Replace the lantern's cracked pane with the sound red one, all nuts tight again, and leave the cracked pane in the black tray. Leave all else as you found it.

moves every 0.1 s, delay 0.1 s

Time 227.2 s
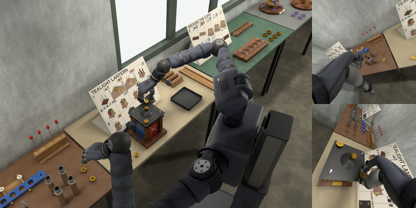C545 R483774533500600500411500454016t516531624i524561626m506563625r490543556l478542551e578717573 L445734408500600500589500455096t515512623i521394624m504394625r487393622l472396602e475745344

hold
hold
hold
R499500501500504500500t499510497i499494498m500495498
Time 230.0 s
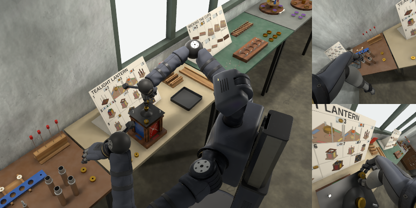C545 R483774533500600500513500599021t515528625i524564626m506564626r490540566l479539559e542705553 L444735408500600500589500455096t515512623i521394624m504394625r487393622l472396602e475745344

R500500501500496500500i500495499m500499499
R500500501500494500500t500507498i499497499m500498499r500500499
R500500500500486500500t501515496i499497498m500497498r500500497l500500498
R501500499500476500500t501516496l501500497e516496510
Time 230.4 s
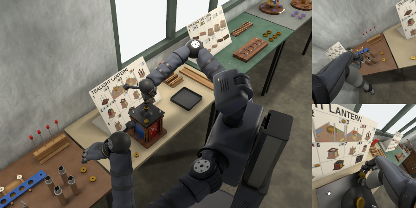C545 R483774533500600500507500600019t515527625i524560626m506562625r490540566l479539559e543704553 L445735408500600500589500455096t515512623i521394624m504394625r487393622l472396602e475745344

R501500500500462500500t500512497r500500497
R501500501499451500500t500512497i499495498m500495498r500500497l501501497
R501500502499445500500i499494498r500500497e546507528
R501500501500444501500t500514496i499493498m499494498r500500497l500500498
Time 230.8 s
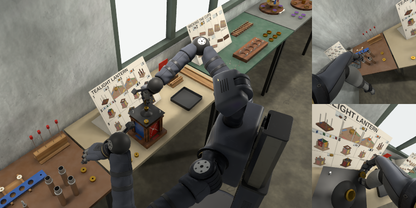C545 R483774533501600499455501590017t516530624i524561625m507563625r490540562l479539556e554705561 L444735408500600500589500455096t515512623i521394624m504394625r487393622l472396602e475746344

R501500501500446501500t499514496r500500497l500500498
R501500501500449500500l500500498e539512516
R500500501499454501500r500501497l500501498
R500500501499459501500e521508507
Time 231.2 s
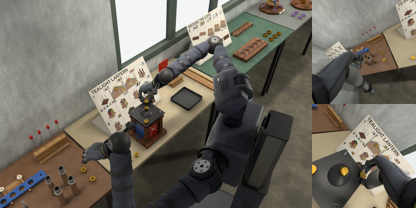C545 R483774533501600500405501530016t517531624i524561625m506563625r491540559l479540553e572710570 L445735408500600500589500455096t515512623i521394624m504394625r487393622l472396602e475746344

R500500502499461501500
R500500502500463500500t498513496r499501499l500501499
R499500501499464500500e499529507
R499500501499463500500e494539507
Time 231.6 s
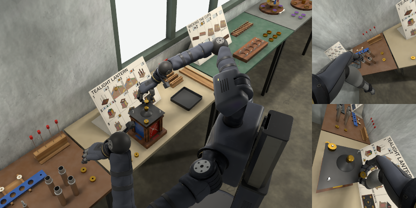C545 R483774533501600501404501472016t516531624i524561625m506563625r490541557l479541552e578714572 L445735408500600500589500455096t515512623i521394624m504394625r487393622l472396602e475746344

R500500502499459500500t500513496r500502499e484542503
R500500502499454500500e475535498
R499500501499454500500
R499500501499462500500
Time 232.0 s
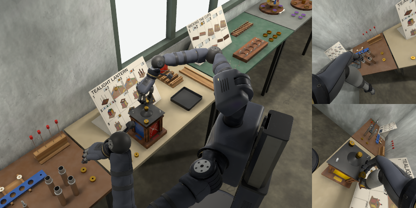C545 R483774533500600501437501422016t515531624i524561625m506563626r490543556l478542551e572730574 L445734408500600500589500455096t515512623i521394624m504394625r487393622l472396602e475745344

R499499501499474500500
R499497500500488500500
R500496500500497499500
hold
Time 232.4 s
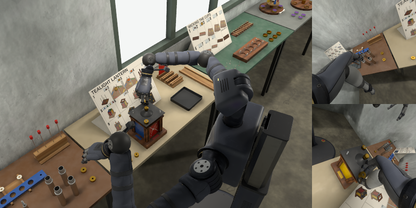C545 R483773533500600500473500404016t515531624i524561625m506563626r490543556l478542551e563733571 L445735408500600500589500455096t515512623i521394624m504394625r487393622l472396602e475745344

Rm500492497
R499500500500500500500
hold
R500495500
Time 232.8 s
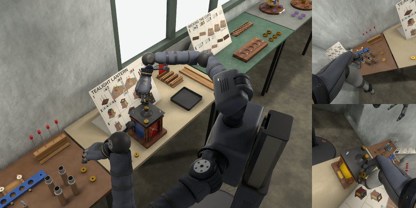C545 R483773533500600500473500404016t515531624i524561625m506563626r490543556l478542551e563732571 L445735408500600500589500455096t515512623i521394624m504394625r487393622l472396602e475745344

R500485501500502500500
R502478507500507500500
R508476519500517500500e524488507
R515479532500526500500e537488510
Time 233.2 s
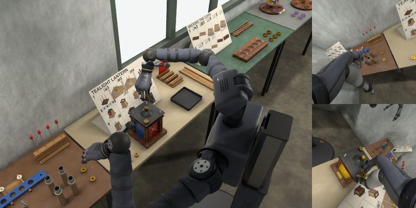C545 R483766535500600500466500406016t515531624i524561625m506563626r490543556l478542551e564730571 L444735408500600500589500455096t515512623i521394624m504394625r487393622l472396602e475745344

R522487545500533500500e549495511
R524497552500536500500e554502509
R524506553500537500500e552503505
R523513552500537500500e548505502
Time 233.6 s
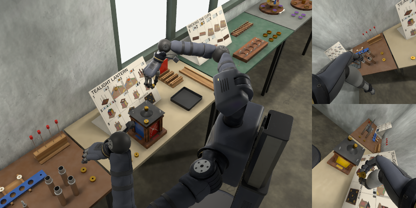C545 R493762555500600500425500434016t515531624i524561625m506563626r490543556l478542551e583728575 L445734408500600500589500455096t515512623i521394624m504394625r487393622l472396602e475745344

R523519550500537500500t502513497e545506499
R522526548500536500500
R521533545500536500500
R518538540500537500500
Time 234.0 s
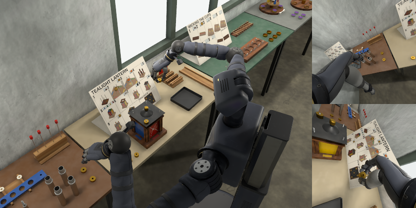C545 R501770574500600499403500477016t515531625i524561625m506563626r490543556l478542551e602731575 L445735408500600500589500455096t515512623i521394624m504394625r487393622l472396602e475746344

R516544535501537500500
R513549529501537499500
R510553523500537499500
R507554517501536500500
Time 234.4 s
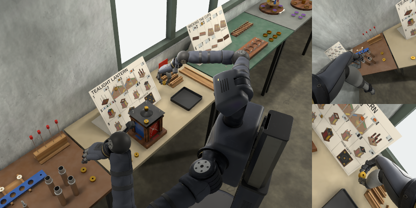C545 R509791591500600499408501538016t515531625i524561625m506563626r490543556l478542551e611735574 L445734408500600500589500455096t515512623i521394624m504394625r487393622l472396602e475746344

R504553510501534500500
R502546505501528500500
R501535501501518500500
R500524499501510500500e486504502
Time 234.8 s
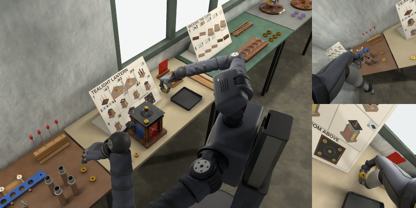C545 R511812595500600499433500575016t515531625i524561625m506563626r490543556l478542551e606739575 L444735408500600500589500455096t515512623i521394624m504394625r487393622l472396602e475746344

R500515499
R499507500
hold
hold
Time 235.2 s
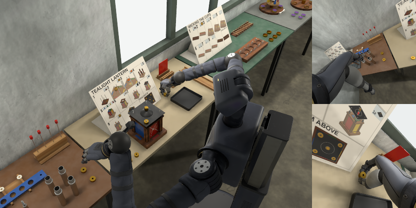C545 R511818595500600500438500578016t515531625i524560625m506563625r490543556l478542551e602740575 L445735408500600500589500455096t515512623i521394624m504394625r487393622l472396602e475746344

hold
Rt500507498i499496499m500496498
Rt500501500i500499500m500499500
Rt500499500i500501500m500501500
Rt500498500i500503500m500503500
Rt500497500i500504500m500504500
Rt500493500i500508500m500507500r500499502l500499502
Rt500491500i500508500m500506500r500498504
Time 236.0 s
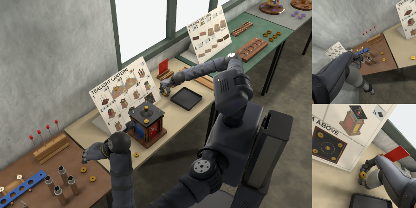C545 R511818595500600500438500578022t515528625i524564626m506566625r490543556l478542551e602740575 L445735408500600500589500455096t515512623i521394624m504394625r487393622l472396602e475746344

Rt500491500r500497505l500498505
Rt500493500i499503500r500499506l500499503
Rt500496499
Rr500500504l501500502
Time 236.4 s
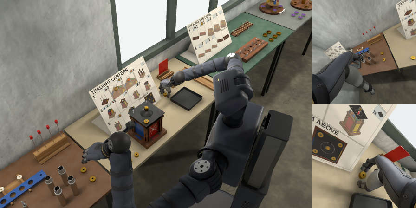C545 R511818595500600500438500578036t515520624i524571626m506571625r490540562l478540556e602740575 L445735408500600500589500455096t515512623i521394624m504394625r487393622l472396602e475746344

Rt500500499
R500497500t500503501r500500502
R500490500l500500502
R500479499500502500500t500503501r500500501
